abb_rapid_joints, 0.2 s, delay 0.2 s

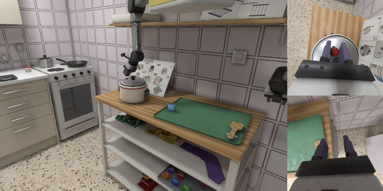R joints 41 42 -98 100 -11 -39 -99, 437 -146 1068, 62 34 -71, 48 -88 -1, 45. L joints -18 83 -75 97 17 -51 11, -42 653 1062, -29 57 -77, 89 45 0, 25. Torso joints 737. Base. Camera -420 -624 1372, 35 87 -35, 93 -37 0
T_ROB_R: MoveAbsJ [41.1,42.2,-97.6,100.3,-10.7,-39.0,-98.8], vmax, fine, tool0;
T_ROB_R: g_MoveTo 45.2;
T_ROB_L: MoveAbsJ [-17.8,82.7,-75.3,96.8,16.7,-51.4,10.9], vmax, fine, tool0;
T_ROB_L: g_MoveTo 24.9;
Set_torso [736.7];
Set_base [0.0,0.0,0.0];

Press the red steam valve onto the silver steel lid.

T_ROB_L: MoveAbsJ [-17.7,80.5,-75.3,92.7,16.8,-49.6,10.0], vmax, fine, tool0;
T_ROB_L: g_MoveTo 0.0;
Set_base [-0.1,0.0,0.0];
